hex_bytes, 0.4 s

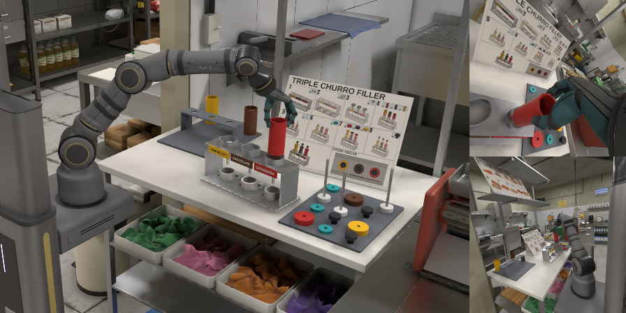R 144 644 1668, -1 100 0, 93 1 35, 40, tips 13 13 104, 17 65 105, 3 66 105. Base. Camera 890, 1 41 91, 100 -3 0

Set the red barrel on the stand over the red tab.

7FF80080B800800800ADD7F27B381A80883980B80180F808800800800
